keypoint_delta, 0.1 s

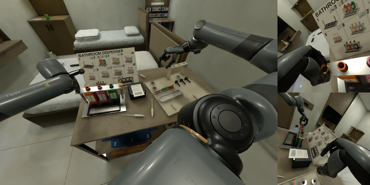R 160 321 530, -33 94 -6, -89 -29 35, 19, tips 17 22 124, 26 72 125, 6 44 75, -13 40 67. L -373 402 393, 1 100 -1, 58 -1 -81, 31, tips 17 -23 123, 26 -71 125, 6 -71 125, -13 -40 67. Base. Head -38 48. Camera 563, 0 74 67, 100 0 0

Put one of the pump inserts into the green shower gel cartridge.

R500500500505502499497499502t500500500i500500500m500501499r500500500 L501500501509501520487500481t500500500i500499500m500500500r500500500 B500500500
